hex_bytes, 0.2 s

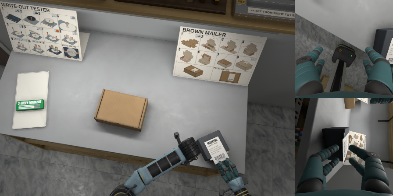R 341 1265 115, -38 21 90, -8 -98 19, 22, tips 19 -19 131, 19 19 131, -19 20 131, -19 -20 131. L 118 1184 134, -10 99 -3, 94 10 31, 101, tips 18 59 131, 19 -58 131, -19 -59 131, -19 59 131. Base. Camera 2165, -2 94 33, 100 2 0

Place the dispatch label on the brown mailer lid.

80380583B7F480B7FFDF280082C8008007DA8008007E280080081E80080080080080080080017B800800800800800800800800800800800800800800800
